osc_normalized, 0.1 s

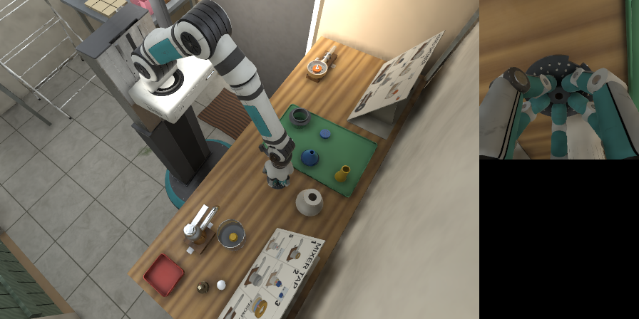R 572 -29 81, 1 -1 -100, 96 28 1, 21, tips 0 -18 146, 18 -6 145, 11 15 145, -11 15 145, -18 -6 146. Base. Camera 721 -396 1066, -30 33 -90, 84 54 -8

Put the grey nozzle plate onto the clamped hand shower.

[-0.040, 0.169, 0.038, 0.002, -0.004, 0.156, 0.93, 0.000, 0.000, 0.000, 0.000, 0.000, 0.000, 0.000, 0.000, 0.000, 0.000, 0.000, 0.000, 0.000, 0.000, 0.000, 0.000, 0.000, 0.000]
